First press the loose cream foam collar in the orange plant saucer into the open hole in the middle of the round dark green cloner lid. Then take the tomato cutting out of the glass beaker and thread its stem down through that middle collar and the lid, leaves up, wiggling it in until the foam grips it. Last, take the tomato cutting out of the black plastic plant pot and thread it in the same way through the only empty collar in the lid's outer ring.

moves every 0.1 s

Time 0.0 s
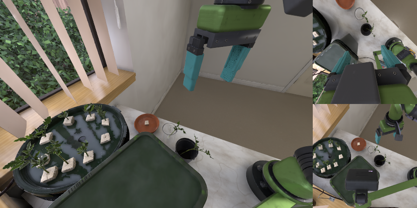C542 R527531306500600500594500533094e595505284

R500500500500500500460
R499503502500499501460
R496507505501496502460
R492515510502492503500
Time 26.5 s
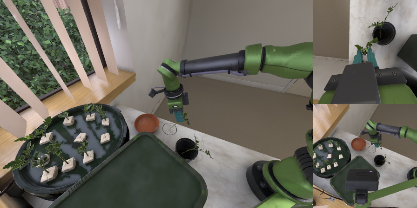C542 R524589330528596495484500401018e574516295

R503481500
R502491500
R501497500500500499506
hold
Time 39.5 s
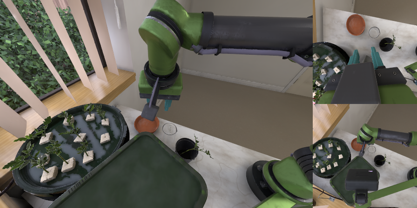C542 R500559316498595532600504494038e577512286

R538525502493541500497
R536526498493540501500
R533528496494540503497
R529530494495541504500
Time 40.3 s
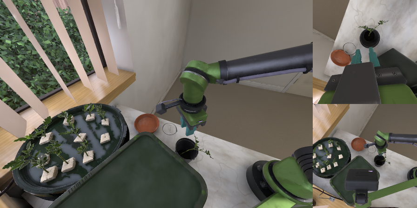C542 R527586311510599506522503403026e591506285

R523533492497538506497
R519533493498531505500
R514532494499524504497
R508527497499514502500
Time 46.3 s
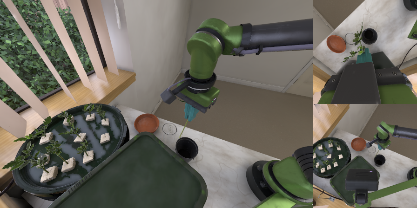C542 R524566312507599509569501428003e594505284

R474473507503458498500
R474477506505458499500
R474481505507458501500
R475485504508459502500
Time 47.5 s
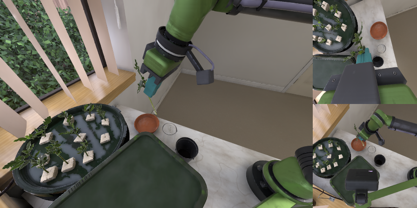C542 R493545316465592519555503583003e587508289

R478495494500462511500
R479497492497462512500
R480499491495463512500
R480499490495465512500
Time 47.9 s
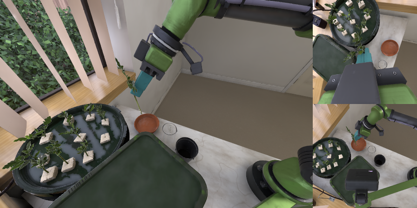C542 R482543313446583488494510599003e586510296

R478501487496470511500
R475504484497476509500
R471507480498485506500
R469509479498493503500
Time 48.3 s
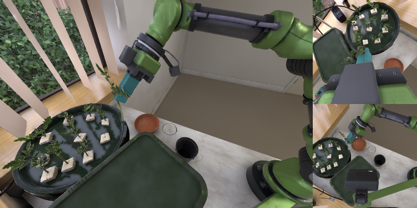C542 R471545306444575464458512590003e576518305

R472510481499497501500
R476510484
R483508488
R489506493
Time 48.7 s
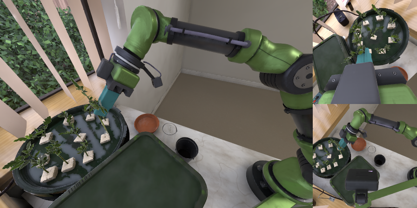C542 R461549299445574462456512589003e566524304

R494504497
R497502499
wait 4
R500500500
hold
R499501500
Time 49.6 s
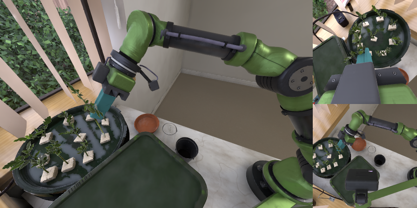C542 R459550299444574462456512589003e565525304

R499503500
R499505500
R500506500
R500507500
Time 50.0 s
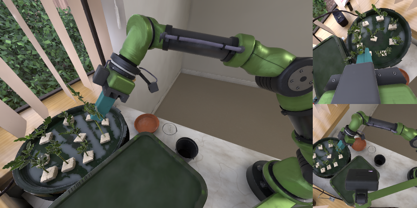C542 R459552299444574462456512589003e565525304

R500507500
R500506500
hold
R500501500
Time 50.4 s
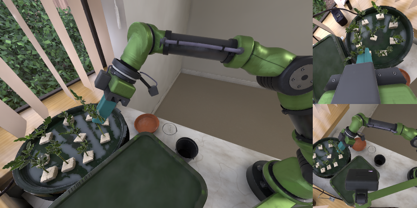C542 R459554299444574462456512589003e566525304

hold
hold
R500502500
R500504501
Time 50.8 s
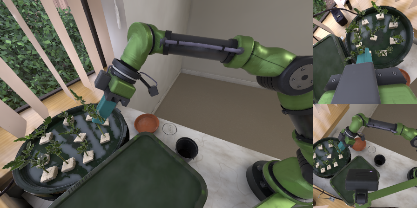C542 R459555299444574462456512589003e566525304

R500507501499500499500
R500509500
R500509500500500500500
R500508499501500501500
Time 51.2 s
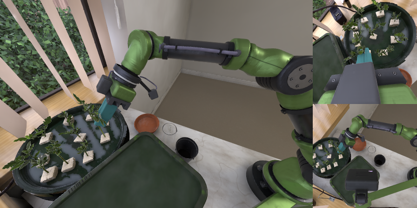C542 R459558299445574462456513589003e566525305

R501509499502500501500
R501509500
R500509501500500500500
R499509501498500499500
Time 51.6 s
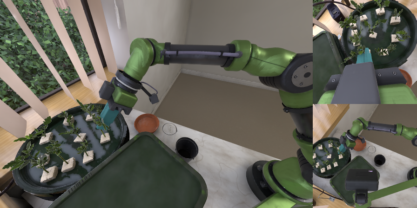C542 R459561299444574463456511589003e567524305

R500509500
R500509500500500500500
R500509500501500501500
R500509499501500501500
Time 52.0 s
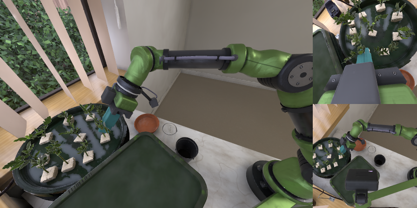C542 R459566299444574462456512589003e567524306

R500509499
R500509500
R500509501
R500508501
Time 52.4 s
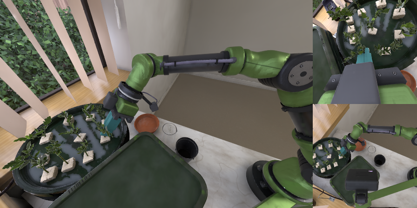C542 R459570299444574463456511589003e568524307

R500505500
R501505500500500499500
hold
hold
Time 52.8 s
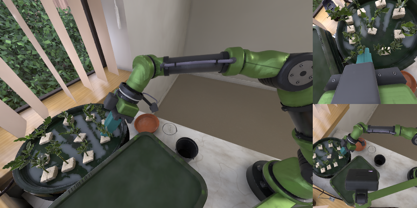C542 R459570299443573463456511589003e568524307

R501504500
R501503500500500498527
hold
R501502500
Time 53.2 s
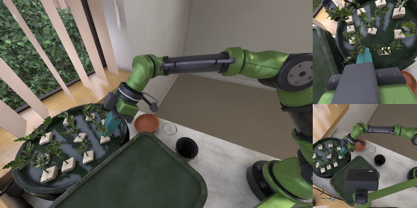C542 R459570299444574462456512589003e568525307

hold
hold
R501499500
R502496502
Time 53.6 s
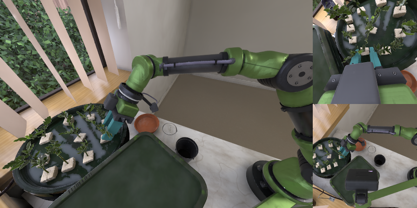C542 R459570299444574462456512589030e568525307

R507489505
R513482509
R521473513
R526466517
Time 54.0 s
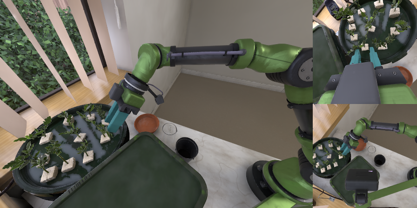C542 R465563302444574463456512589030e573521307

R529462518
R528464516
R522472512
R514482507
